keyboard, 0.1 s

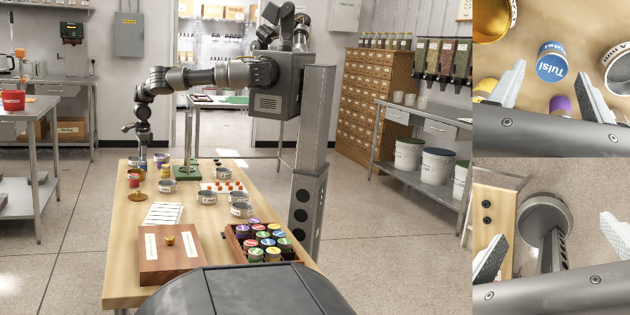R 122 242 2359, 0 100 0, 80 0 60, 110. L -401 545 1925, 1 100 0, -37 0 93, 59. Base. Camera 625, 2 26 96, 100 -6 0

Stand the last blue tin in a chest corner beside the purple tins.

-
